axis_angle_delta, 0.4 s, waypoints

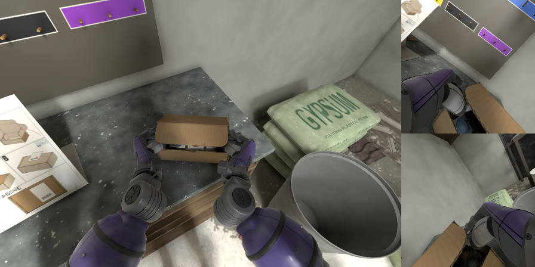R 457 -92 112, 86 38 -34, 41 -91 0, 3, tips 14 38 124, 22 57 127, 4 55 126, -12 52 121. L 470 101 111, 79 -49 -35, -53 -85 0, 5, tips 14 -40 123, 22 -64 127, 4 -57 124, -12 -52 121. Base. Head -2 54. Camera 145 -2 558, 58 -2 -81, -3 -100 0

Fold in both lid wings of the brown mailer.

right position: 0.0 0.2 -0.2; rotation: -0.28 0.81 0.52 2.0; gripper: 0.1; thumb: 0.2 1.0 -0.3; index: -0.2 -1.6 -0.5; middle: 0.0 -0.4 -0.2; ring: 0.0 0.0 0.0
left position: 0.2 0.2 0.1; rotation: 0.28 0.50 -0.82 2.7; gripper: 0.0; thumb: 0.1 -0.1 0.0; index: -0.1 0.6 -0.2; middle: 0.0 0.1 0.1; ring: 0.0 0.0 0.0
base: 0.0 0.0 0.0
